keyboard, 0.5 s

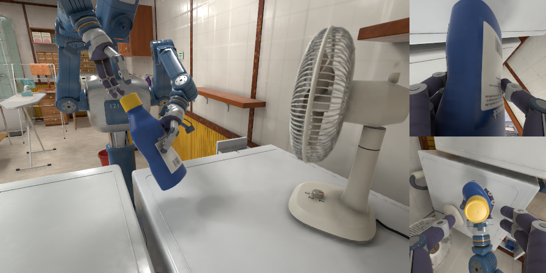R -222 64 604, 48 86 -17, -57 45 69, 70, tips 0 -44 146, 12 43 147, -12 43 147. L -126 237 570, -27 66 -70, 59 -46 -66, 58, tips 0 42 145, 12 -36 146, -12 -30 146. Camera 518, 1 32 95, 100 -2 0

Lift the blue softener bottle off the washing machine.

R> a1 r1 w1 L> d1 s1 x14
